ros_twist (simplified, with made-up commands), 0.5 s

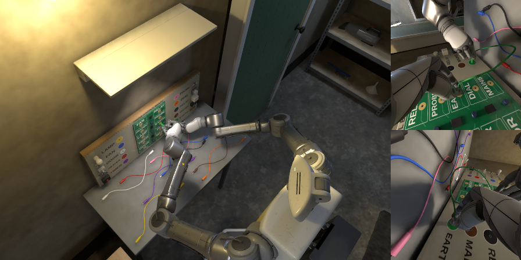R 796 -178 68, 88 1 -47, -1 100 0, 0, tips 17 41 134, 18 57 136, 7 48 68, -11 47 60. L 789 -53 180, 88 0 -47, 0 100 0, 0, tips 17 -40 135, 18 -57 136, 7 -49 68, -11 -46 60. Base. Camera 113 529 1492, 35 -43 -83, -72 -69 6

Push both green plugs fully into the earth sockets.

right_twist: {linear: {x: -0.095, y: -0.004, z: 0.011}, angular: {x: 0.19, y: 0.01, z: 0.00}}
right_gripper: {position: 0.009}
right_thumb: {thumb_x: -0.004, thumb_y: -0.046, thumb_z: 0.010}
right_index: {index_x: -0.008, index_y: 0.050, index_z: 0.010}
right_middle: {middle_x: 0.000, middle_y: -0.004, middle_z: 0.017}
right_ring: {ring_x: 0.000, ring_y: -0.006, ring_z: 0.020}
left_twist: {linear: {x: -0.088, y: -0.007, z: 0.010}, angular: {x: -0.16, y: 0.00, z: 0.00}}
left_gripper: {position: 0.010}
left_thumb: {thumb_x: -0.006, thumb_y: 0.044, thumb_z: 0.009}
left_index: {index_x: -0.006, index_y: -0.058, index_z: 0.011}
left_middle: {middle_x: 0.000, middle_y: 0.003, middle_z: 0.021}
left_ring: {ring_x: 0.000, ring_y: 0.004, ring_z: 0.021}
cmd_vel: {linear: {x: 0.003, y: 0.000}, angular: {z: 0.003}}
